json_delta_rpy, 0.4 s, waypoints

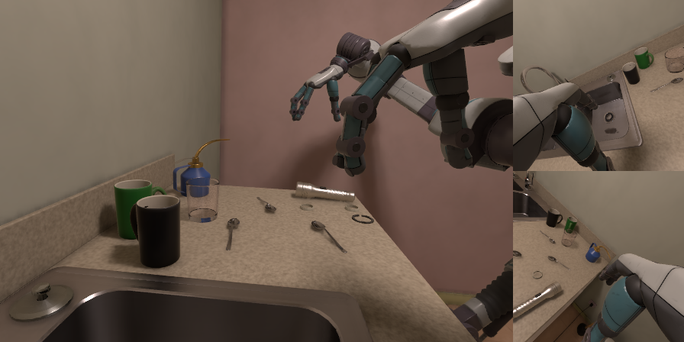R 578 -366 242, 0 0 -100, 100 0 0, 119, tips 21 -14 152, 30 130 154, 6 130 155. L 760 252 220, 0 0 -100, -100 0 0, 119, tips 22 14 152, 30 -130 154, 6 -130 154. Camera 990 509 262, -23 -95 -22, -97 23 4

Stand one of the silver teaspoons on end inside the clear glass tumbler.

{"right": {"position": {"x": 0.2, "y": 0.4, "z": 0.1}}, "left": {"grip": 0.86, "index": {"index_x": -6.1, "index_y": 0.0, "index_z": 0.0}, "middle": {"middle_x": 0.0, "middle_y": 54.2, "middle_z": -18.0}}}
